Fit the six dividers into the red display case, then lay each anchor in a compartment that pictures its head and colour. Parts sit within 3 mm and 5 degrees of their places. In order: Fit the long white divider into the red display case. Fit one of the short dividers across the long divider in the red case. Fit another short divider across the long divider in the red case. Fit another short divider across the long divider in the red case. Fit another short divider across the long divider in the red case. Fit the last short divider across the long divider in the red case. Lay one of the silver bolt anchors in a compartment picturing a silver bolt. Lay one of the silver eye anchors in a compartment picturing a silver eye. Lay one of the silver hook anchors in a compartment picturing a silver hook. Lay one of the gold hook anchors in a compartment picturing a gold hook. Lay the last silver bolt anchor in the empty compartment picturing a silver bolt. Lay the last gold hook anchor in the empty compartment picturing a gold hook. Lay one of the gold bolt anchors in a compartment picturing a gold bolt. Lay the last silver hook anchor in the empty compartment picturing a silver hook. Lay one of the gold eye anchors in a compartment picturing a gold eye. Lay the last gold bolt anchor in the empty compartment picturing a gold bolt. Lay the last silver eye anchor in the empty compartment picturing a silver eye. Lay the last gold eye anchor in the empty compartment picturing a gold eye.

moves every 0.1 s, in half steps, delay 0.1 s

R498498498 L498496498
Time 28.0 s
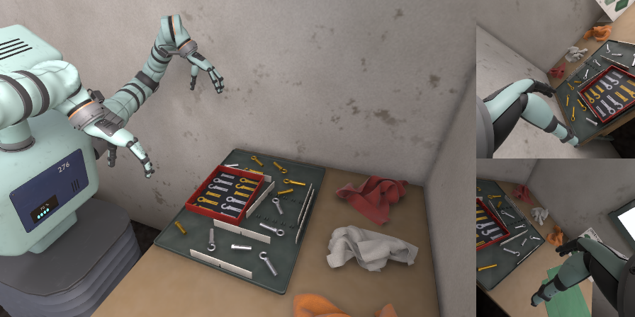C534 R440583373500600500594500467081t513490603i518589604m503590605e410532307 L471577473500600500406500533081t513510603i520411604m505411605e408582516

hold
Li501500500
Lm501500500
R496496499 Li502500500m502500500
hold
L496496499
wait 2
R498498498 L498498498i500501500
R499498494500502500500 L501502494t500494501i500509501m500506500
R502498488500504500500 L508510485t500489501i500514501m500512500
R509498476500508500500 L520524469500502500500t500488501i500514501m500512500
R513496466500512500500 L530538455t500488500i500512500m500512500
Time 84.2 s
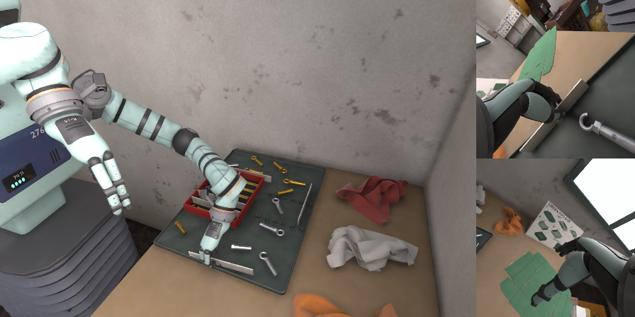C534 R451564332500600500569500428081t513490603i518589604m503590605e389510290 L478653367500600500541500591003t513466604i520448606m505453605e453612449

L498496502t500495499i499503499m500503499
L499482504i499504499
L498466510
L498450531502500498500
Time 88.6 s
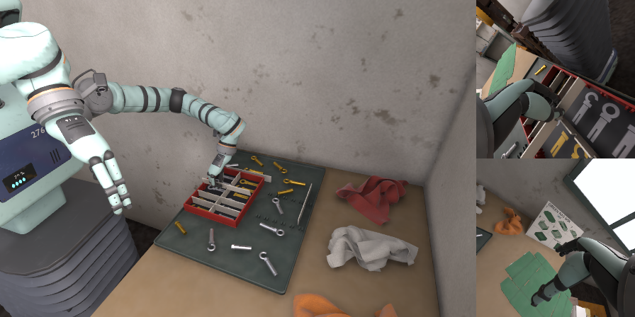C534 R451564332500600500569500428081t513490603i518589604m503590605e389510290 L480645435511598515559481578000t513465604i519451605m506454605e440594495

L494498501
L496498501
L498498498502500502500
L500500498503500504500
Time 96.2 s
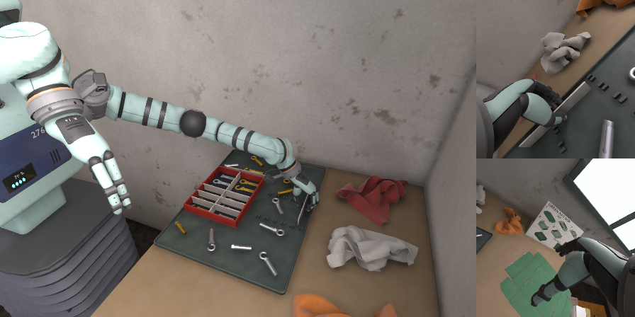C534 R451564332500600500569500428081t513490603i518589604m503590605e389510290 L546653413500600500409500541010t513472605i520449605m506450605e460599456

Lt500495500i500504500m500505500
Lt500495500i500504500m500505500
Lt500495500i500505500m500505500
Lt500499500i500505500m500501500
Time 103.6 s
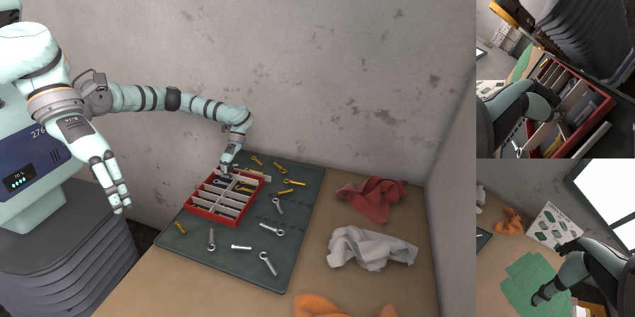C534 R451564332500600500569500428081t513490603i518589604m503590605e389510290 L487648451506600499548498588000t513466605i520454605m506455606e433595500

L496490499
L496484499
L498480498
L498476498
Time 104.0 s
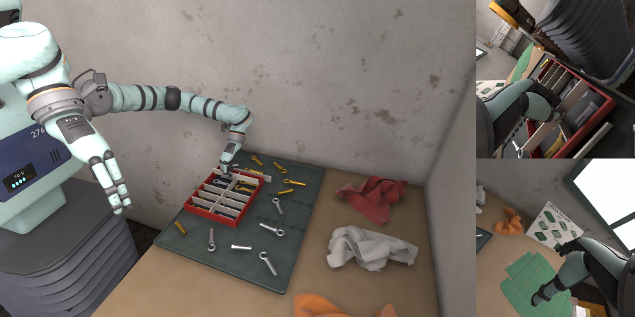C534 R451564332500600500569500428081t513490603i518589604m503590605e389510290 L487646451506600499548498588000t513466605i520454605m506455606e433593501

L498478500
L498482500
L498488498
hold
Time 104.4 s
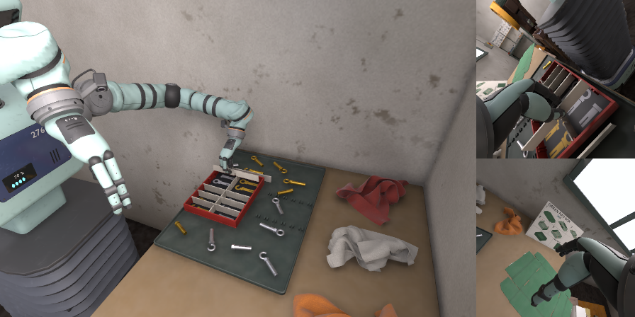C534 R451564332500600500569500428081t513490603i518589604m503590605e389510290 L487643451506600499548498588000t513466605i520454605m506455606e433591501

hold
L498496498502500498500
L496496499505498493500
L495498497510496488500
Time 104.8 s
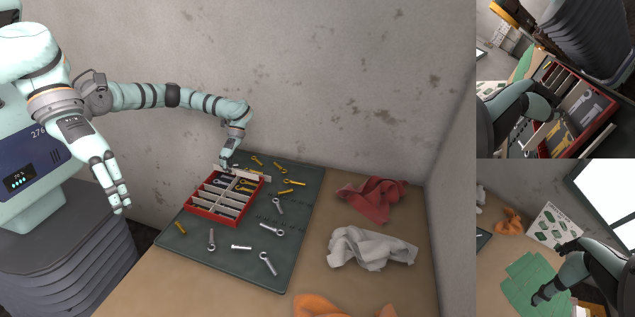C534 R451564332500600500569500428081t513490603i518589604m503590605e389510290 L487643451508600501548496588000t513466605i520454605m506455606e433591502

L495500497514496486500
L495502497512498486500
L495502497507498491500
L496500499503498495500
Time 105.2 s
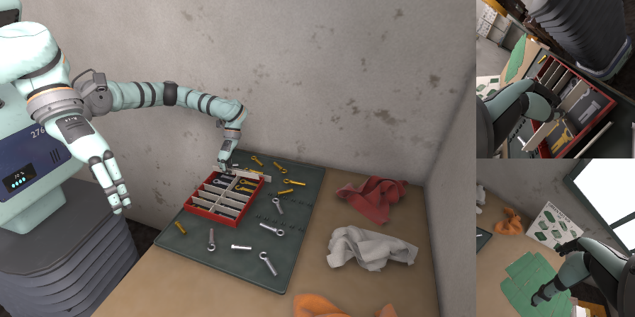C534 R451564332500600500569500428081t513490603i518589604m503590605e389510290 L487644451517598509545484588000t513466605i520454605m506455606e431590503

hold
hold
hold
L504498497509506505500
L510500497515510508500
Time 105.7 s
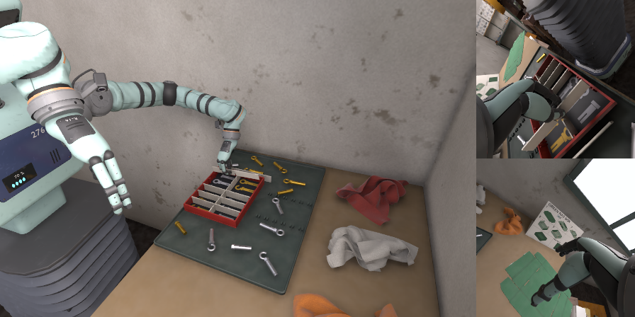C534 R451564332500600500569500428081t513490603i518589604m503590605e389510290 L487644451517598511545483588000t513466605i520454605m506455606e432590502

L507502495511506506500
L502504498
L498504500
L496504501
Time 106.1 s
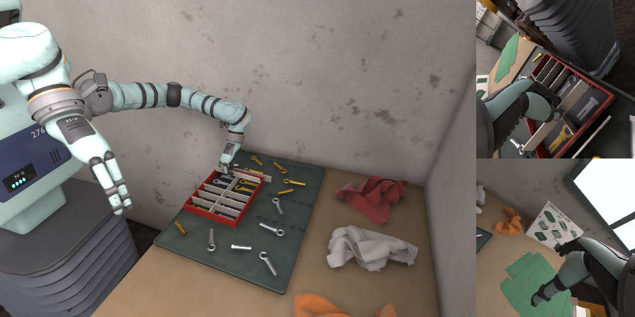C534 R452564332500600500569500428081t513490603i518589604m503590605e389510290 L488645450513598516549479585000t513466605i520454605m506455606e435591500

hold
L496498499
L496500499500500502500
L498500498503500504500
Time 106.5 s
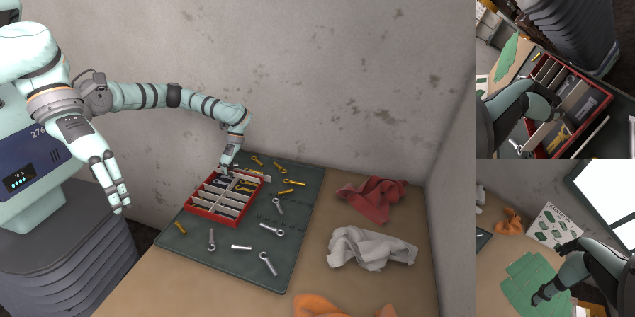C534 R451564332500600500569500428081t513490603i518589604m503590605e389510290 L488646451513598516549479585000t513466605i520454605m506455605e435591500

L500500498
hold
L497500496
L495500495
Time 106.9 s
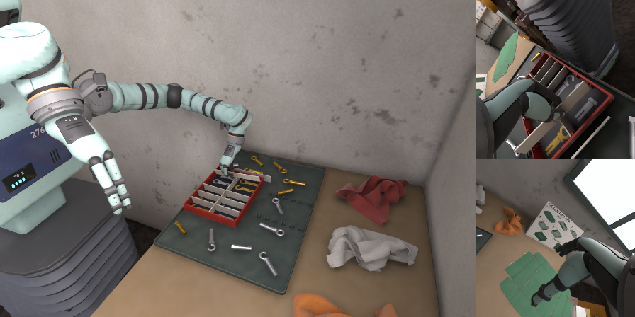C534 R451564332500600500569500428081t513490603i518589604m503590605e389510290 L488647450512598517549479584000t513466605i520454605m506456605e436591499

L495500495498500502500
L497498494494500503500
L498496498487500506500
L499496506479500509500
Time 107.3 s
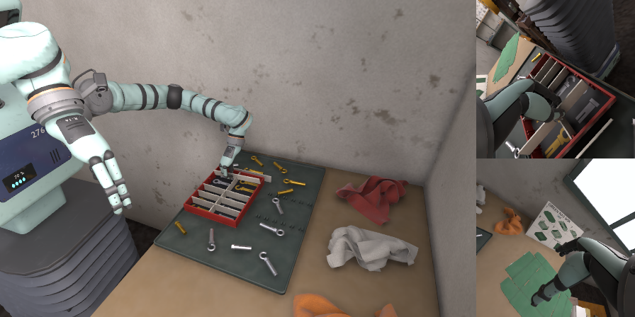C534 R451564332500600500569500428081t513490603i518589604m503590605e389510290 L488647449510599514550483585000t513466605i520454605m506456605e436592499

L501498508477500509500
L501500508481500509500
L501500504489500506500
hold
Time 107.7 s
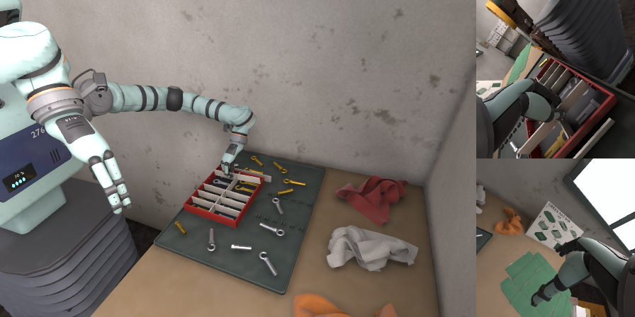C534 R451564332500600500569500428081t513490603i518589604m503590605e389510290 L488648451503600499550500586000t513466605i520454605m506456605e435594498

hold
hold
L498490500
L498484500
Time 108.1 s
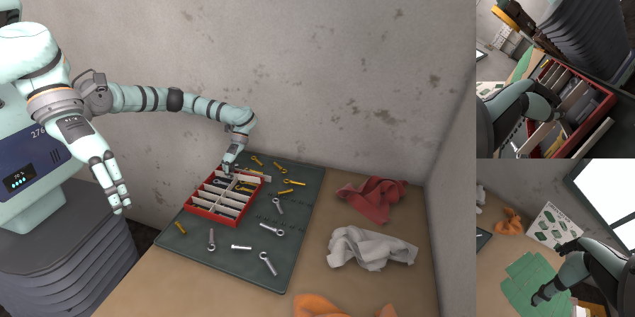C534 R451564332500600500569500428081t513490603i518589604m503590605e389510290 L488647451503600498550500586000t513466605i520454605m506456605e436594498

L498478498
L496476499
L496478499
L498482498
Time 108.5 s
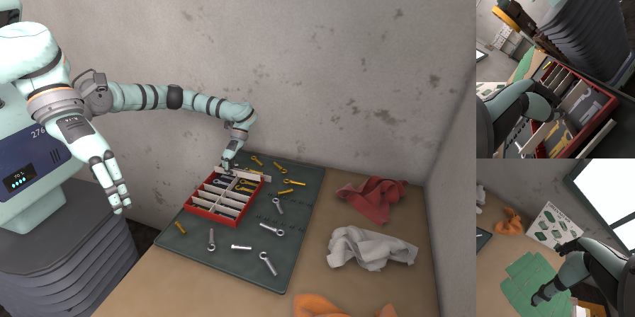C534 R451564332500600500569500428081t513490603i518589604m503590605e389510290 L488643451503600498550500586000t513466605i520454605m506456605e436592499

L498488498
hold
hold
L498496498504500499500
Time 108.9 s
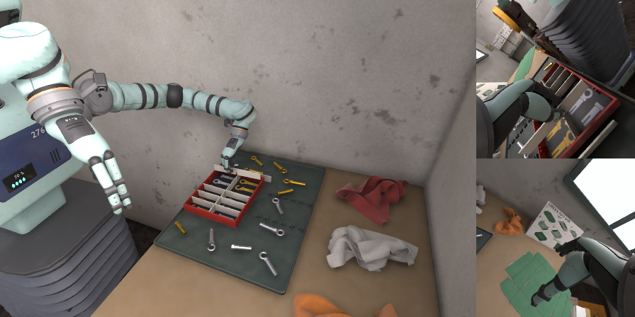C534 R451564332500600500569500428081t513490603i518589604m503590605e389510290 L488642451503600498550500586000t513466605i520454605m506456605e436591500

L496496499508500497500
L494496499515502494500
L492496499521502491500
L494498499521502491500
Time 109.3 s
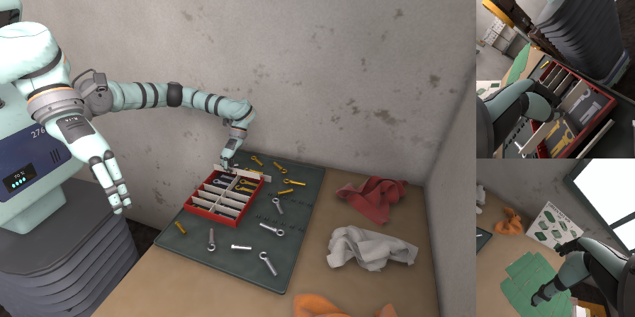C534 R451564332500600500569500428081t513490603i518589604m503590605e389510290 L488642451507599509551489585000t513466605i520454605m506456605e436589500

L494500499519502491500
L496498499511500494500
L496498499
hold
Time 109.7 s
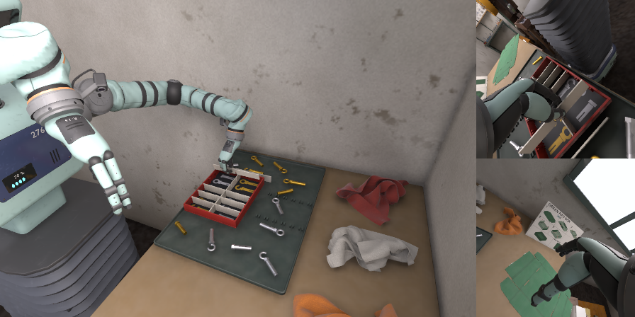C534 R451564332500600500569500428081t513490603i518589604m503590605e389510290 L487643451511598518551479584000t513466605i520454605m506456605e436588500

hold
hold
L500500498501502504500
L500502500499504508500
L500504500
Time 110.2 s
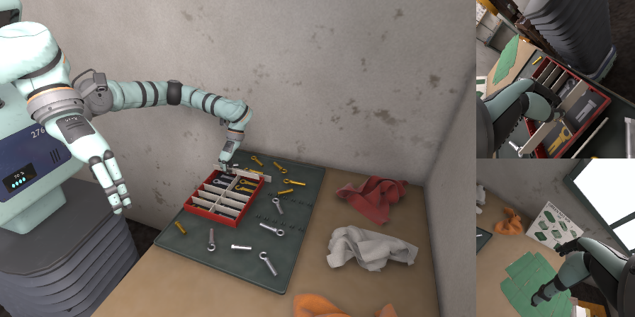C534 R451564332500600500569500428081t513490603i518589604m503590605e389510290 L487643451509598518552480583000t513466605i520454605m506456605e437589499

L498504500
L496504501
L496502499
L496500499
